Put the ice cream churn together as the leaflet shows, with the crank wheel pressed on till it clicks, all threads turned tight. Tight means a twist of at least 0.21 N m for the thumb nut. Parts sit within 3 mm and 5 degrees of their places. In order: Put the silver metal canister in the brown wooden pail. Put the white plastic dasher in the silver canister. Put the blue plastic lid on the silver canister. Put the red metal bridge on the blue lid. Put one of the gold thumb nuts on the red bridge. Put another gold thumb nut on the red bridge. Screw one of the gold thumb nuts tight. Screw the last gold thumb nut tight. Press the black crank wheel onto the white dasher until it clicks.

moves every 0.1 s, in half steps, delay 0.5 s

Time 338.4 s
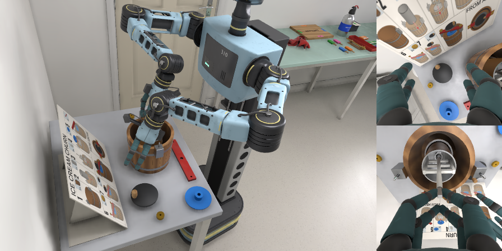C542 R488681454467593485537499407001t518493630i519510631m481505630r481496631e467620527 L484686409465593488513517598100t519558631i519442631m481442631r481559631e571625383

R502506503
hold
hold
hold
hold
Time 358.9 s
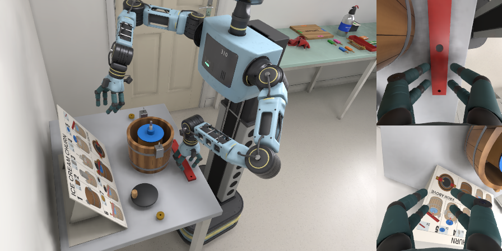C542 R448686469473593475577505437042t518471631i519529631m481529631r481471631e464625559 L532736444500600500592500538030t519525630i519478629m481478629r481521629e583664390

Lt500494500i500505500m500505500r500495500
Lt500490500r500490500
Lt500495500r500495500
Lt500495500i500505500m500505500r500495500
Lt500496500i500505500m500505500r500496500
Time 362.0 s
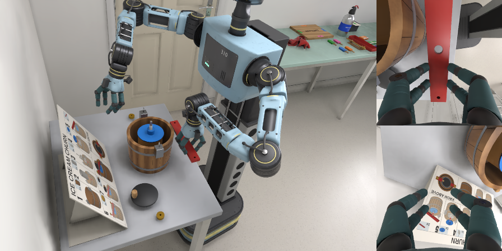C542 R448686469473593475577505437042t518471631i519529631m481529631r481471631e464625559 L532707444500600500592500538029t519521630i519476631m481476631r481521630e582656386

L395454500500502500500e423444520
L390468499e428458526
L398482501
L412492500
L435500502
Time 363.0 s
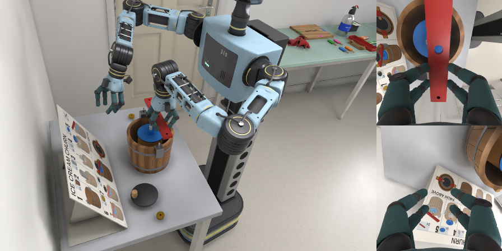C542 R447687469473593475577505437042t518471631i519529631m481529631r481471631e464625559 L502681443501600499593499537029t519521630i519476631m481476631r481521630e556639391

L503498500
L503498500501500502500
hold
hold
L506502501
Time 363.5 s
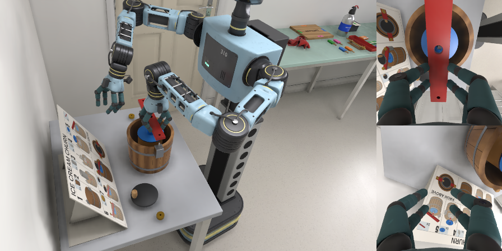C542 R448686469473593475577505437042t518471631i519529631m481529631r481471631e464625559 L497683443501600500593500537029t519521630i519476631m481476631r481521630e553639393

L506506501501500502500
L506514501
L504518502
L504520502501500502500t500470485i500547468
L504520502
L504520502
L503522500501500502500
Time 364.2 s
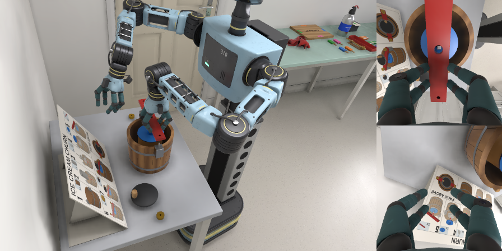C542 R447686469473593475577505437042t518471631i519529631m481529631r481471631e464625559 L497684443500600500593500536029t519521630i519476631m481476631r481521630e553640393

L503522500
L503522500
L503524500
L503524500
L503522500
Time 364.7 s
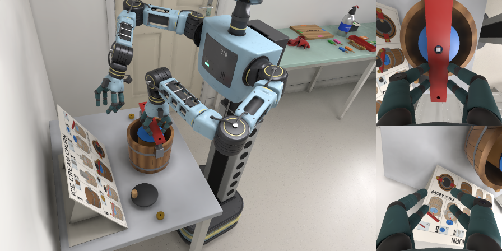C542 R448686469473593475577505437042t518471631i519529631m481529631r481471631e464625559 L497688444500600500593500536029t519521630i519476631m481476631r481521630e554642393

L503516500
hold
hold
hold
R506504508503496500500 L503500500500500500500t500484495i500527489m500527489r500474489
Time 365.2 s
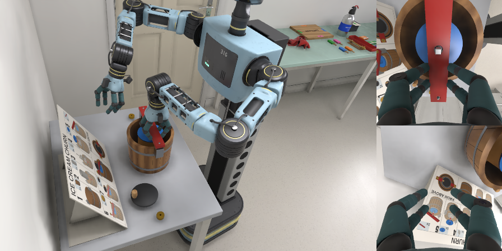C542 R448686469473593475577505437042t518471631i519529631m481529631r481471631e464625559 L497694444499600500593501537029t519521630i519476631m481476631r481521630e555644393

R509510520506492498500 Lt500501500i500501500m500499500r500499500
R516524540510482498500 Lt500502500i500498500m500498500r500502500
R524536562517472496500 Lt500504500i500496500m500496500r500504500
R530548581521462495500 Lt500510500i500490500m500491500r500511500
R538556596524456493500 Lt500517501i500484500m500484500r500518500
R542564605528450490500e518510561 L501488502t500513501i500489500m500488500r500514500e497500502
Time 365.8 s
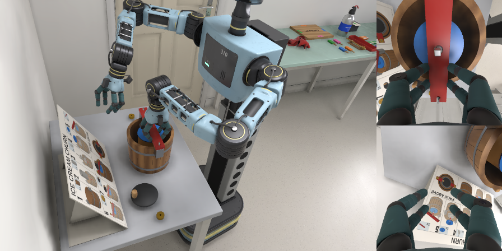C542 R448687469473593475578505437042t518471631i519529631m481529631r481471631e464625559 L497695444499600500593501537029t519521630i519476631m481476631r481521630e555645393

R543566609526448489500 L502474499m500494500r500508500e496484498
R541566608525448487500 L506450491500494500500
R542564605522450487500 L508434477498488501500
R538562596521454488500 L515432452498476504500
R534560584518458487500 L524444427497464510500
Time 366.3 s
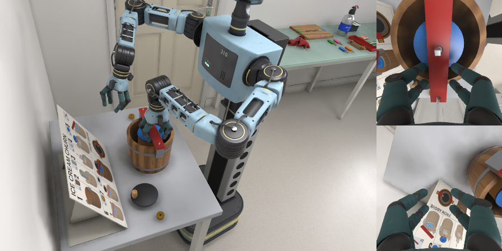C542 R452695482480596481589509455042t518471631i519529631m481529631r481471631e466627568 L497696444499600500593501537050t519532631i519466631m481467631r481532631e555645393

R527558566515466490500 L530470403497452517500
R522554548511474492500 L536498387496444522500
R515548531507484495500 L537530381497442524500
R510540518503490498500 L537552379499440520500
R505530511 L535568380503440508500
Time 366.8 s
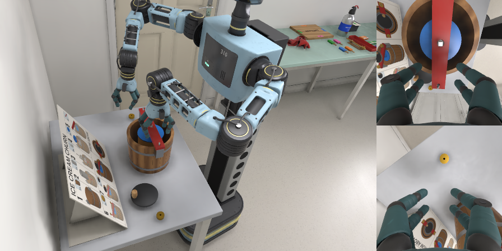C542 R461709505493600493599506492042t518471631i519529631m481529631r481471631e471630581 L498686440498600500591502542063t519539631i519460631m481461631r481539631e557641391

R503518505 L534574381508442497500e574508490
R501510502 L532580385511444485500e548508496
L531584391512446479500e524512500
L527588403511450480500e510518503
L525588417508458484500
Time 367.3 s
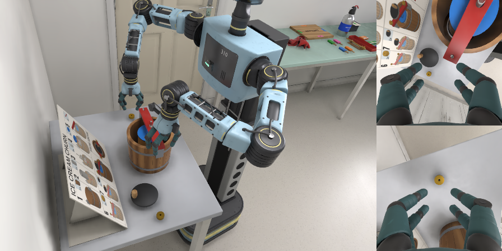C542 R465720515500600500599500510042t518471631i519529631m481529631r481471631e473633584 L504686418485599495567514573063t519539631i519460631m481461631r481539631e578641382

L520582435503466490500
L517576451501476494500
L513566469499484498500
L507554483
L504538492498496501500
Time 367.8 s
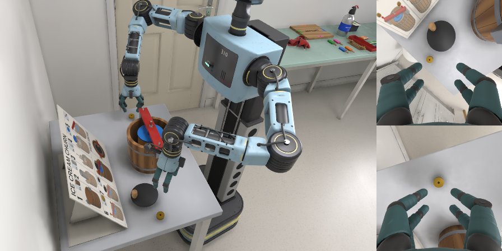C542 R465723515500600500599500511042t518471631i519529631m481529631r481471631e473634584 L510703394495600499533503594063t519539631i519460631m481461631r481539631e588643381

L502524499
hold
L501504502
hold
hold
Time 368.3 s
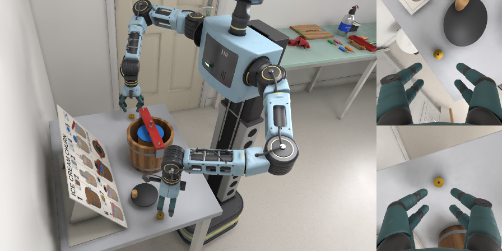C542 R465722515500600500599500511042t518471631i519529631m481529631r481471631e473634584 L514719384500600500516500599063t519539631i519460631m481461631r481539631e589647382

hold
hold
hold
R502498499
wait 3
R501510502 L501510502t500494500i500506500m500506500r500494500
R501522502 L500522500t500495500i500507500m500507500r500492500
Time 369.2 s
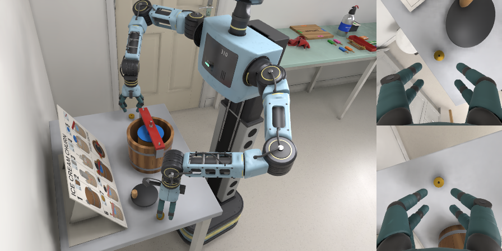C542 R465723515500600500599500511042t518471631i519529631m481529631r481471631e473634584 L514722384500600500516500599063t519539631i519460631m481461631r481539631e588649382

R502540503 L500540500t500480496i500531493m500531493r500469493
R501554502 L500554500t500495500i500505500m500505500r500495500
R501560502e488518472 L500560500t500494499i500508499m500508499r500493499
R503556500500502500500e488516472 L500556500t500504501i500492502m500492502r500508502
R503548500 L501548502
R502542503 L501540502t500502501r500505501
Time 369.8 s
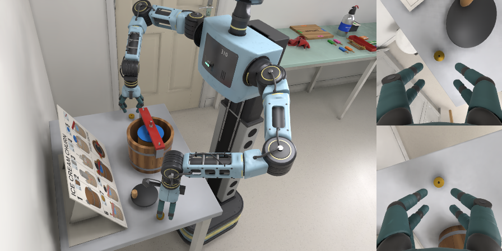C542 R465724515500600500599500511042t518471631i519529631m481529631r481471631e473634583 L514724383500600500515500599055t519535631i519464631m481464631r481536631e588649382

R502530503500500500500 L503530500
R501520502 L502522503
hold
R503506500
L503500500
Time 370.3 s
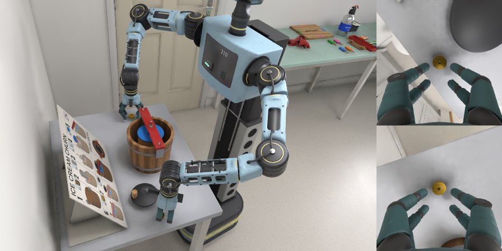C542 R465735515500600500599500510042t518471631i519529631m481529631r481471631e471638579 L513735383500600500516500599039t519528630i519473631m481474630r481526630e585654384

R503500500
hold
hold
Rt500511500i500489500m500489500r500511500 Lt500489500i500511500m500510500r500489500
Rt500503500i500495499m500495499r500505499 Lt500497499i500505499m500504499r500496499
